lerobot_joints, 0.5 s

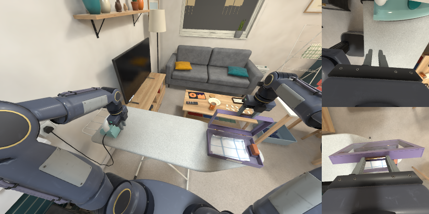R joints 7 27 5 66 -22 78 -1, 557 -324 1117, 13 0 -99, 1 -100 0, 60. L joints -6 1 -18 112 -21 64 86, 351 332 1046, 0 -1 -100, 100 0 0, 18. Torso joints 535. Base. Camera 52 22 1554, 70 19 -69, 26 -96 0
{"right_j1.pos": 6.5, "right_j2.pos": 27.4, "right_j3.pos": 4.9, "right_j4.pos": 66.4, "right_j5.pos": -22.3, "right_j6.pos": 78.2, "right_j7.pos": -1.0, "right_grip.pos": 55, "left_j1.pos": -6.0, "left_j2.pos": 1.3, "left_j3.pos": -18.1, "left_j4.pos": 111.6, "left_j5.pos": -21.0, "left_j6.pos": 64.4, "left_j7.pos": 86.4, "left_grip.pos": 16, "t1.pos": 535.4, "forward.pos": 0.0, "left.pos": 0.0, "turn_left.pos": 0.0}

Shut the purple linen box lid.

{"right_j1.pos": 10.0, "right_j2.pos": 9.5, "right_j3.pos": 3.6, "right_j4.pos": 97.8, "right_j5.pos": -21.9, "right_j6.pos": 61.6, "right_j7.pos": -0.2, "right_grip.pos": 50, "left_j1.pos": -6.0, "left_j2.pos": 1.5, "left_j3.pos": -18.1, "left_j4.pos": 111.3, "left_j5.pos": -21.0, "left_j6.pos": 64.4, "left_j7.pos": 86.4, "left_grip.pos": 16, "t1.pos": 535.2, "forward.pos": 0.0, "left.pos": 0.2, "turn_left.pos": 0.0}
